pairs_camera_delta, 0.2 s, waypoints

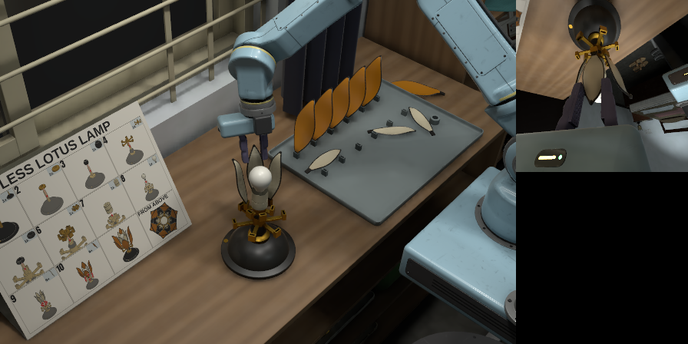R 6 -37 1374, 7 88 47, 97 -17 18, 26. Base. Camera 1139, 2 -74 -67

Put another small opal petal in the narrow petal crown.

position x=+0 y=+4 z=+3 rotation rx=+0.0 ry=+0.3 rz=+0.4 grip=-26 | base forward=+0 left=+0 turn_left=+0.0
